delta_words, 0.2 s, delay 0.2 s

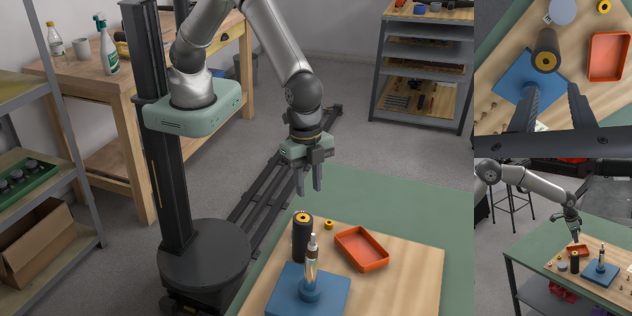R 132 572 744, 6 99 -14, 91 0 41, 32. Base. Camera 801, -3 54 84, 100 5 0

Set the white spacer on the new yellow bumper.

R left 7 up 19 near 94 tipaway 0
